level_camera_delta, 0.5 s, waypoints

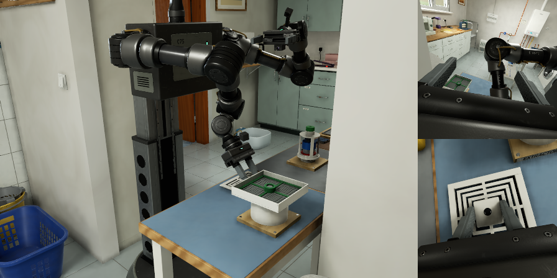R 135 509 1075, 46 77 -44, -68 0 -73, 47. L 206 65 1220, -50 7 -86, -86 2 50, 110. Base. Camera 1389, -1 32 95, 100 2 0

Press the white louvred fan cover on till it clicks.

R499468508500500500490 L500500500 B500500500
